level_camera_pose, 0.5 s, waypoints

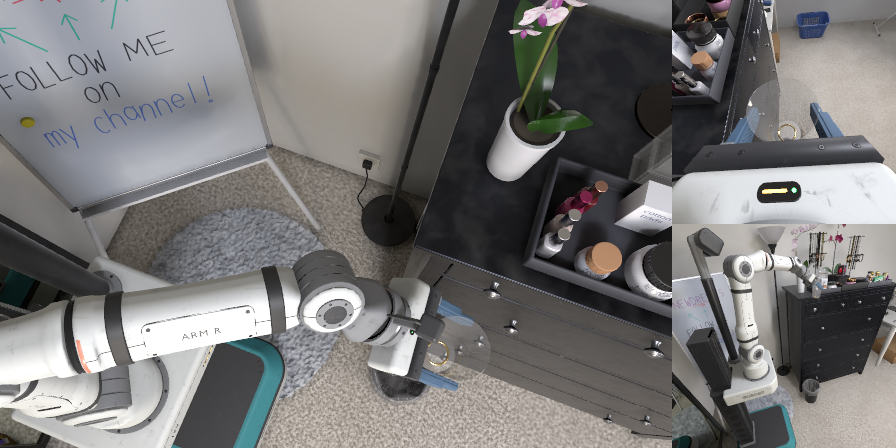R 157 741 68, 74 64 -23, -30 1 -95, 74. Camera 2151, 1 95 31, 100 -1 0
R539685267574564477470501405074

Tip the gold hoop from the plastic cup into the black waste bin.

R535710258566564461449500414069
